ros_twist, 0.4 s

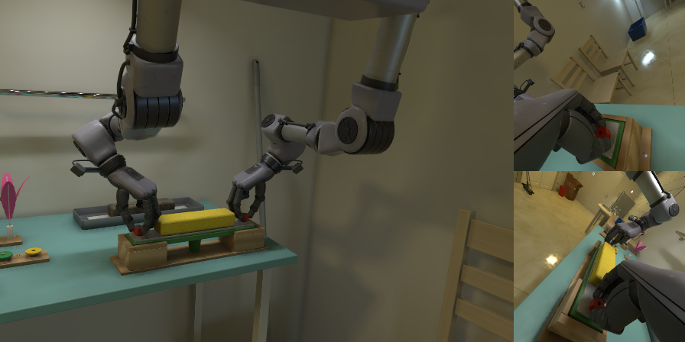R 416 -144 90, 6 7 -100, 11 99 7, 17, tips 13 32 124, 22 64 125, 5 64 125, -12 41 58, -27 38 53. L 418 139 91, 0 -10 -100, 69 72 -7, 16, tips 17 -30 124, 22 -62 126, 5 -61 125, -12 -41 57, -27 -39 53. Base. Camera -503 423 431, 82 -53 -20, -53 -85 7

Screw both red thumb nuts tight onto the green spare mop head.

right_twist: {linear: {x: -0.002, y: 0.001, z: 0.002}, angular: {x: 0.01, y: 0.00, z: -1.79}}
right_gripper: {position: 0.002}
right_thumb: {thumb_x: 0.001, thumb_y: -0.006, thumb_z: 0.005}
right_index: {index_x: 0.000, index_y: 0.000, index_z: 0.000}
right_middle: {middle_x: 0.000, middle_y: 0.000, middle_z: 0.000}
right_ring: {ring_x: 0.000, ring_y: 0.003, ring_z: -0.003}
right_little: {little_x: 0.000, little_y: 0.002, little_z: -0.003}
left_twist: {linear: {x: 0.003, y: -0.001, z: 0.000}, angular: {x: 0.00, y: 0.00, z: -1.76}}
left_gripper: {position: 0.002}
left_thumb: {thumb_x: -0.002, thumb_y: 0.012, thumb_z: 0.007}
left_index: {index_x: 0.000, index_y: -0.007, index_z: 0.002}
left_middle: {middle_x: 0.000, middle_y: -0.005, middle_z: 0.002}
left_ring: {ring_x: 0.000, ring_y: -0.002, ring_z: -0.002}
left_little: {little_x: -0.001, little_y: -0.003, little_z: -0.002}
cmd_vel: {linear: {x: 0.000, y: 0.000}, angular: {z: 0.000}}
